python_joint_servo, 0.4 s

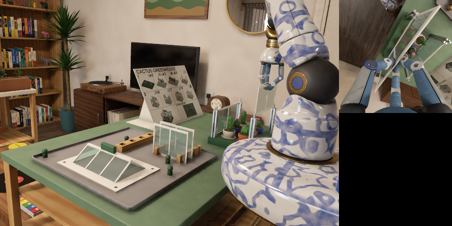R joints 26 31 -49 96 26 65 -83, 284 -410 248, 1 1 -100, 100 2 1, 0, tips 0 -9 146, 4 4 146, -5 4 145. Torso joints 590. Base. Camera -59 727 410, 56 -79 -25, -80 -59 6
arm.servo_j([0.447, 0.547, -0.864, 1.669, 0.461, 1.143, -1.453])
arm.gripper.move(0.000)
arm.move_thumb(0.000, -0.009, 0.146)
arm.move_index(0.004, 0.004, 0.146)
arm.move_middle(-0.005, 0.004, 0.145)
torso.move(0.590)
base.move(0.000, 0.000, 0.000)

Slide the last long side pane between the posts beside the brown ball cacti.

arm.servo_j([0.450, 0.554, -0.855, 1.690, 0.469, 1.117, -1.461])
arm.gripper.move(0.036)
arm.move_thumb(0.000, 0.019, 0.127)
arm.move_index(-0.026, -0.015, 0.115)
arm.move_middle(0.026, -0.015, 0.115)
